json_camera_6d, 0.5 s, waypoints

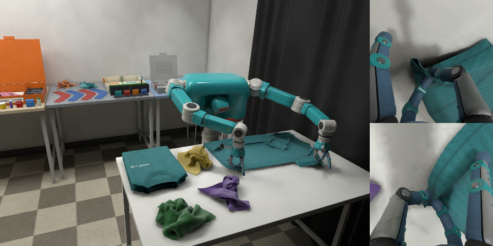R 279 239 1485, -3 93 38, 93 -12 35, 1, tips 0 -7 119, 81 0 120, 0 7 119, -75 0 122. L 758 213 1540, -3 93 38, -93 11 -34, 1, tips 0 7 120, 75 0 122, 0 -7 119, -75 0 122. Base. Camera 1615, 3 -92 -39
{"right": {"position": [0.279, 0.239, 1.485], "rotation": [-0.373, -0.361, 0.855, 0.928, -0.119, 0.354], "gripper": 0.001, "thumb": [0.000, -0.007, 0.119], "index": [0.081, 0.000, 0.120], "middle": [0.000, 0.007, 0.119], "ring": [-0.075, 0.000, 0.122]}, "left": {"position": [0.758, 0.213, 1.540], "rotation": [0.355, 0.363, -0.862, -0.934, 0.109, -0.339], "gripper": 0.001, "thumb": [0.000, 0.007, 0.120], "index": [0.075, 0.000, 0.122], "middle": [0.000, -0.007, 0.119], "ring": [-0.075, 0.000, 0.122]}, "base": [0.000, 0.000, 0.000]}

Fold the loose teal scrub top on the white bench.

{"right": {"position": [0.275, 0.216, 1.489], "rotation": [-0.373, -0.312, 0.874, 0.928, -0.123, 0.353], "gripper": 0.000, "thumb": [0.000, 0.008, 0.109], "index": [0.084, 0.000, 0.118], "middle": [0.000, -0.017, 0.101], "ring": [-0.076, 0.000, 0.122]}, "left": {"position": [0.750, 0.154, 1.541], "rotation": [0.356, 0.319, -0.878, -0.934, 0.113, -0.338], "gripper": 0.000, "thumb": [0.000, -0.011, 0.107], "index": [0.076, 0.000, 0.122], "middle": [0.000, 0.017, 0.101], "ring": [-0.076, 0.000, 0.122]}, "base": [0.000, 0.000, 0.000]}
